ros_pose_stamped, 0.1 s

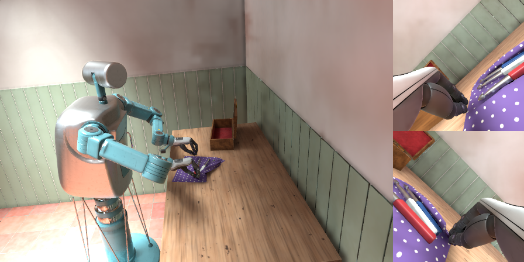R 493 -81 37, 56 0 -83, 83 0 56, 0, tips 14 39 125, 21 50 125, 4 48 126. L 493 151 38, 55 0 -83, -83 1 -55, 0, tips 13 -40 124, 21 -49 125, 4 -50 125. Base. Camera 512 -1332 796, 0 92 -39, 100 -4 -9
right_pose: {position: {x: 0.4934, y: -0.0810, z: 0.0373}, orientation: {x: 0.676, y: 0.676, z: 0.209, w: 0.207}}
right_gripper: {position: 0.0000}
right_thumb: {thumb_x: 0.0144, thumb_y: 0.0389, thumb_z: 0.1254}
right_index: {index_x: 0.0211, index_y: 0.0495, index_z: 0.1254}
right_middle: {middle_x: 0.0043, middle_y: 0.0481, middle_z: 0.1262}
left_pose: {position: {x: 0.4928, y: 0.1513, z: 0.0375}, orientation: {x: -0.673, y: 0.680, z: -0.205, w: 0.204}}
left_gripper: {position: 0.0000}
left_thumb: {thumb_x: 0.0131, thumb_y: -0.0398, thumb_z: 0.1244}
left_index: {index_x: 0.0215, index_y: -0.0485, index_z: 0.1250}
left_middle: {middle_x: 0.0039, middle_y: -0.0499, middle_z: 0.1254}
base: {forward: 0.0000, left: 0.0000, turn_left: 0.000}

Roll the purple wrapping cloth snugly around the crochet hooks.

right_thumb: {thumb_x: 0.0156, thumb_y: 0.0525, thumb_z: 0.1209}
right_index: {index_x: 0.0200, index_y: 0.0413, index_z: 0.1227}
right_middle: {middle_x: 0.0047, middle_y: 0.0429, middle_z: 0.1236}
left_pose: {position: {x: 0.5198, y: 0.1445, z: 0.0420}, orientation: {x: -0.643, y: 0.727, z: -0.169, w: 0.168}}
left_gripper: {position: 0.0040}
left_thumb: {thumb_x: 0.0141, thumb_y: -0.0334, thumb_z: 0.1239}
left_index: {index_x: 0.0225, index_y: -0.0606, index_z: 0.1260}
left_middle: {middle_x: 0.0039, middle_y: -0.0589, middle_z: 0.1254}
base: {forward: 0.0001, left: -0.0002, turn_left: 0.000}
